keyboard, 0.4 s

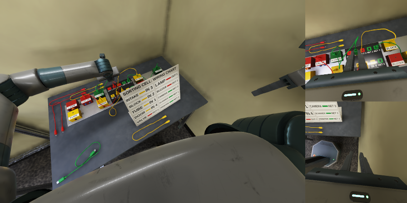R 493 379 285, -10 97 23, 92 0 40, 28. L -305 554 534, -25 83 50, 90 0 44, 13. Base. Head -19 58. Camera 1525, 0 85 52, 100 0 0

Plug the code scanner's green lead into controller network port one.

L> d43 f42 w53 i8 q3 j4 x13
